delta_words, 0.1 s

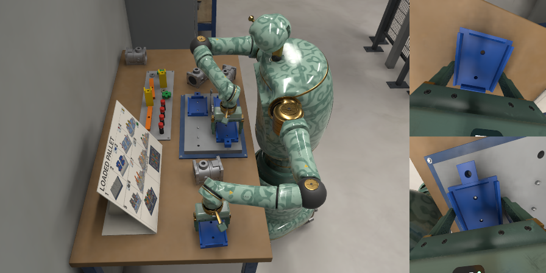R 98 1064 1069, 0 100 -1, -100 0 -3, 106. L 26 1094 623, 0 100 0, -99 0 -11, 94. Base. Camera 1104, 0 72 70, 100 0 0

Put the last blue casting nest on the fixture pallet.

R up 11 L right 0 close 10 B500500500
